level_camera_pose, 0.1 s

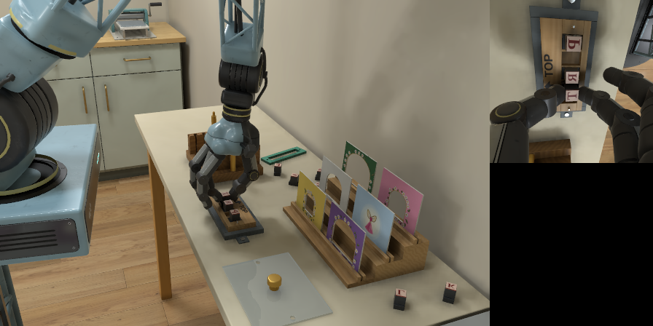R -39 522 946, -13 99 -5, -93 -14 -34, 13, tips 0 -19 175, 30 50 178, 0 17 179, -30 51 178. Camera 1378, 0 43 90, 100 -1 0
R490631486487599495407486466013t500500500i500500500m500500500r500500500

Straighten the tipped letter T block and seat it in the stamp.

R490632486487599495407486466000t500508498m500488495
